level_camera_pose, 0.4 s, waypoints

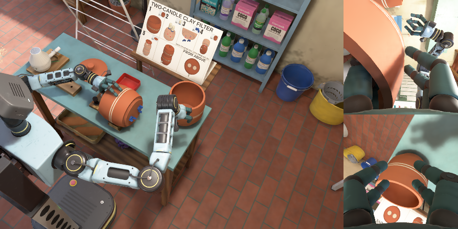R 113 1144 700, 34 91 24, -94 35 1, 40, tips 18 -28 131, 19 28 131, -19 28 131, -19 -28 131. L -198 1169 847, 86 7 -51, 6 -100 -4, 13, tips 18 14 131, 19 -15 131, -19 -14 131, -19 13 131. Base. Camera 2194, 5 85 53, 100 -6 0
R528786425534591524406535501040t500500500i500500500m500500500r500500500 L451792462586507449506400496013t500500500i500500500m500500500r500500500 B500500500

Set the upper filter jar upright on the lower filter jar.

R528786425535591524406535501041 L451792462586507449506400496001t500493500i500504500m500504500r500495500
